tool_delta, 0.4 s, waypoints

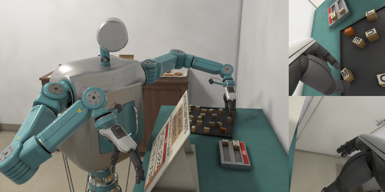R -65 473 732, 0 100 0, 71 0 -71, 96, tips 15 -12 123, 21 106 124, 4 106 125. L 429 591 1431, 0 100 0, -11 0 99, 17, tips 15 -24 125, 15 -70 125, 7 -44 74. Base. Camera 650, -1 32 95, 100 3 0

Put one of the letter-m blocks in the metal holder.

R500500500 L500491512500500500499t500500500i500501500m500500500
